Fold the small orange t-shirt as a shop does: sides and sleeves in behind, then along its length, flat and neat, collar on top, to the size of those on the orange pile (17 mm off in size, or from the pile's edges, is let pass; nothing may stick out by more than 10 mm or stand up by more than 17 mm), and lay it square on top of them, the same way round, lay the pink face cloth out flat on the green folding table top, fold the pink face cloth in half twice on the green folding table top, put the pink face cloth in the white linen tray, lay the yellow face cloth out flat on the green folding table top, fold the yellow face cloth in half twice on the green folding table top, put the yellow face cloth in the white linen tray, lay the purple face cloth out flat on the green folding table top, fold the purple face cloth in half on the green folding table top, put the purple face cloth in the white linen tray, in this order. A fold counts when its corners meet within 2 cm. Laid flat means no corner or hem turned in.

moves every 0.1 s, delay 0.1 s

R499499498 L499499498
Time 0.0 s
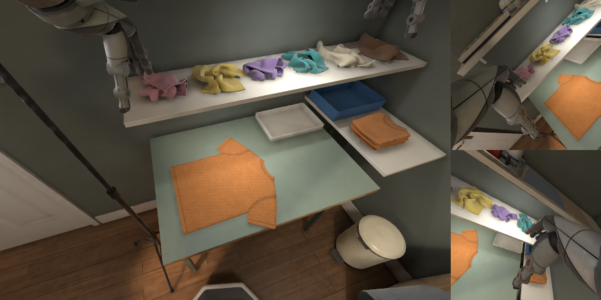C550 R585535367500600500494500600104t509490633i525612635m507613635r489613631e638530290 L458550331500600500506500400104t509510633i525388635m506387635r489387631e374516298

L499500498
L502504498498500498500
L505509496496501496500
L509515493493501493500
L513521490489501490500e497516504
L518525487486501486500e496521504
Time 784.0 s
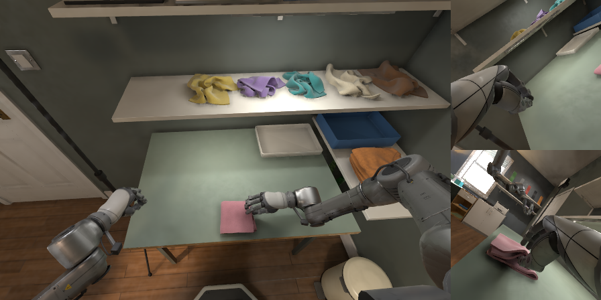C550 R526694331432573498427432498025t515530634i525571635m506571635r488571631e608599308 L424661325512591541475542413000t518454633i525445636m506447634r488445631e373617206

R505498499500500501500 Lt500492497
R508498499 Lt500492497
R511499499 Lt500492497
R514499500 Lt500492497
R516498500 Lt500492497
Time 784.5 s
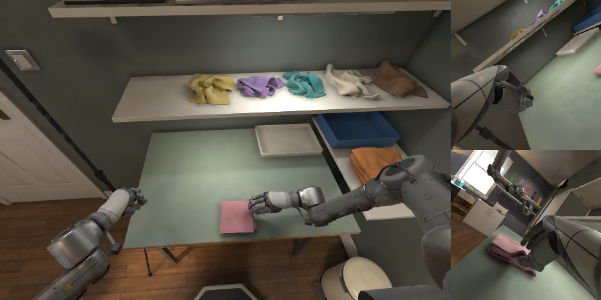C550 R530694331432573498427432498024t515531634i525571635m506571635r488571631e609599307 L424661325512591541475542413000t518454633i525445636m506447634r488445631e373617206

R518497499 Lt500492497
R518494499 Lt500492497
R517489500 Lt500492497
R514483500e511483502 Lt500492497
R509479499e511480504 Lt500492497
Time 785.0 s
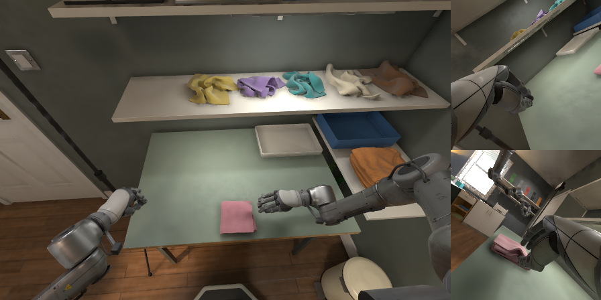C550 R539690332432573498427432498024t515531634i525571635m506571635r488571631e614595306 L424661325512591541475542413000t518454633i525445636m506447634r488445631e372617206

R505485499 Lt500492497
Lt500492497
R500498499 Lt500492497
Lt500492497
Lt500492497
R499498499500502498500t501504500i500496500m500496500r500496500 Lt500492497
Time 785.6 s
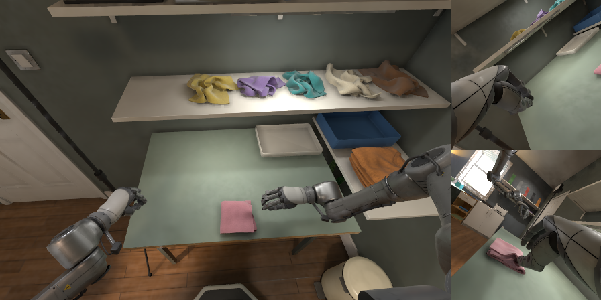C550 R541685332432573498427432498024t515531634i525571635m506571635r488571631e618589306 L424661325512591541475542413000t518454633i525445636m506447634r488445631e372617206

R498496499500505496500 Lt500492497
R496494499500508493500t501504500i500495500m500496500r500496500 Lt500492497
R495493499500510491500t501503500i500495500m500496500r500496500 Lt500492497
R495492499500511491500t500503500i500495500m500496500r500496500 Lt500492497
R494492499499511491500t500503500i500495500m500496500r500496500 Lt500492497
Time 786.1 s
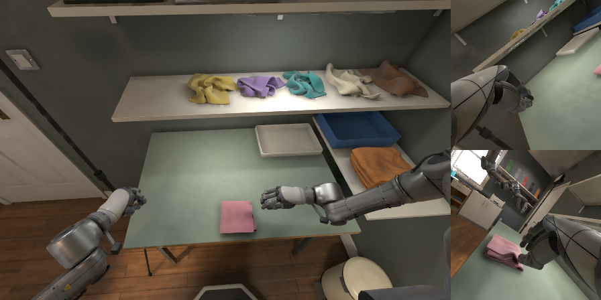C550 R540683332439579505421439507014t516536634i525565635m506566635r488566631e623584303 L424661325512591541475542413000t518454633i525445636m506447634r488445631e372617206

R494492500499511491500t501503500i500495500m500496500r500496500 Lt500492497
R494493500499511491500t501503500i500495500m500496500r500496500 Lt500492497
R494495499498510493500t501503500i500495500m500495500r500495500 Lt500492497
R492497498498508494500t501503500m500495500r500495500 Lt500492497
R492497498499507494500t501503500m500496500r500496500 Lt500492497
